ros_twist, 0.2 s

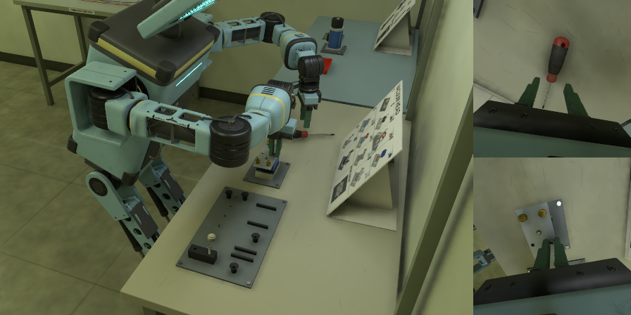R 417 39 87, -1 3 -100, 100 -1 -1, 11. L 455 299 70, 0 0 -100, -44 90 0, 48. Base. Camera 694 -1068 856, -28 77 -57, 94 35 1

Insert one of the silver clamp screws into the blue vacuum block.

right_twist: {linear: {x: 0.001, y: -0.002, z: 0.000}, angular: {x: 0.00, y: 0.00, z: 0.00}}
right_gripper: {position: 0.025}
left_twist: {linear: {x: 0.000, y: 0.000, z: 0.000}, angular: {x: 0.00, y: 0.00, z: 0.00}}
left_gripper: {position: 0.048}
cmd_vel: {linear: {x: 0.000, y: 0.000}, angular: {z: 0.00}}
